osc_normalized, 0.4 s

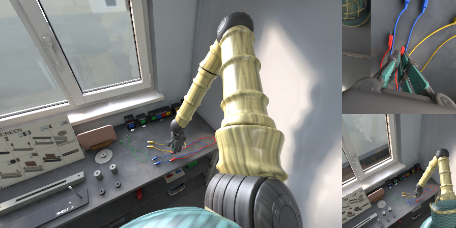R 480 -471 56, 4 -1 -100, 92 -39 4, 7. Camera 108 -60 845, 54 -53 -66, -70 -72 0

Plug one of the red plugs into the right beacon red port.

[-0.003, -0.195, 0.145, -0.389, -0.068, -0.352, 1.00]
